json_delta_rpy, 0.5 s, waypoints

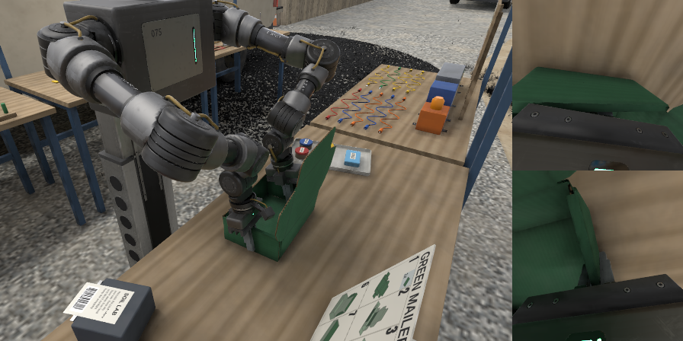R 455 -129 821, 20 0 -98, 0 -100 0, 9. L 456 106 824, 25 3 -97, 97 1 25, 0. Base. Camera 784 -698 1483, -41 73 -54, 86 50 2

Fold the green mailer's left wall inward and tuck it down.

{"right": {"position": {"x": 0.7, "y": -2.4, "z": -0.1}, "rotation": {"roll": 0.2, "pitch": -0.2, "yaw": 0.1}, "grip": 0.00}, "left": {"position": {"x": 0.4, "y": 2.6, "z": -13.6}, "rotation": {"roll": 0.0, "pitch": -0.5, "yaw": 0.2}}}
